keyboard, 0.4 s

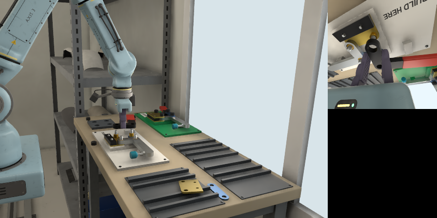R -134 290 976, 0 100 0, -25 0 97, 25. Base. Camera 352, 1 24 97, 100 -3 0

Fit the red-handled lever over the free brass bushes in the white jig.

> a4 f4 w2 q1 x25
